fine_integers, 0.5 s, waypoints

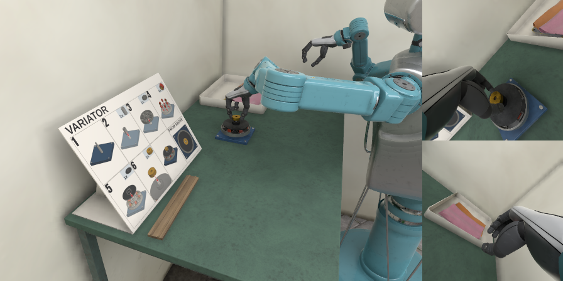R 533 -170 204, 34 5 -94, 93 15 35, 24, tips 15 27 124, 21 66 125, 4 66 125. L 589 270 79, 0 1 -100, -97 -23 -1, 16, tips 16 -25 124, 15 -67 125, 6 -45 63. Base. Camera -22 1084 565, 58 -64 -50, -74 -67 0
53336,-17017,20399,18727,21928,3884,2442,1495,2692,12421,2098,6640,12504,415,6628,12514,58949,26988,7901,-24588,19448,0,1582,1563,-2475,12365,1549,-6655,12473,624,-4460,6289,0,0,0

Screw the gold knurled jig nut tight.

53344,-16988,20415,18725,21928,3885,2442,1509,2725,12446,2095,6645,12501,429,6550,12528,58951,26993,7872,-24587,19450,0,2131,1739,-2187,12358,1460,-6977,12449,624,-4455,6698,-4,3,0
